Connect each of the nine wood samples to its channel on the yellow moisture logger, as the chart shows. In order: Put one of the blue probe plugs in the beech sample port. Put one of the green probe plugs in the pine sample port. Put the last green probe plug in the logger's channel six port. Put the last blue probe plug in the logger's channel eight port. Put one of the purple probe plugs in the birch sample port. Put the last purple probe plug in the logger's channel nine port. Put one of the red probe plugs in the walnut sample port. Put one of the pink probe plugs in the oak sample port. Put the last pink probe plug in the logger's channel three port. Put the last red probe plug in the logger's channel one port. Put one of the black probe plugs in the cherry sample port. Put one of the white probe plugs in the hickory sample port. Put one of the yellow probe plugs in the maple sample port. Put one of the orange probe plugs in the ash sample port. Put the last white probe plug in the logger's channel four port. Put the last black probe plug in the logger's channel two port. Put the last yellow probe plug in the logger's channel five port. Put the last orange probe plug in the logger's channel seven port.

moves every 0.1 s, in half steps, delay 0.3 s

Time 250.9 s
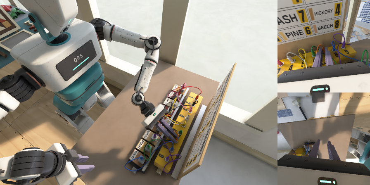C554 R443659278519596518433500574033e355604261 L537676306567541438432500426012e513620414

hold
L498498501
L500502500500500500516
hold
hold
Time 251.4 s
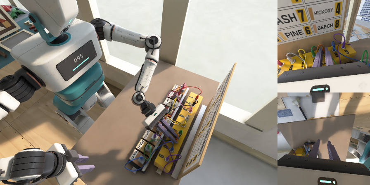C554 R443659278519596518433500574033e355604261 L537676306566543439432500426012e513619414

hold
hold
hold
hold
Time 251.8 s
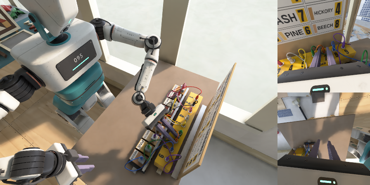C554 R443659278519596518432500574033e355604261 L537676306566543439432500426022e513619414

hold
L490488512
L475470525
L459452538
L448438548e511456526
L451428553503500501500e511446530
